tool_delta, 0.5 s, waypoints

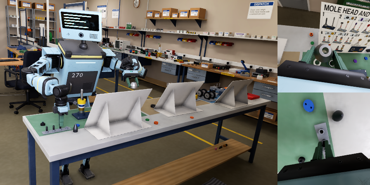R -429 576 1302, 0 100 -1, 60 -1 -80, 10. L -6 376 1650, 31 74 -60, -89 0 -46, 57. Base. Camera 1438, 2 25 97, 100 -9 0

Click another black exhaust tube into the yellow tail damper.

R508481470500500500490 L500500500500500500490 B500500500
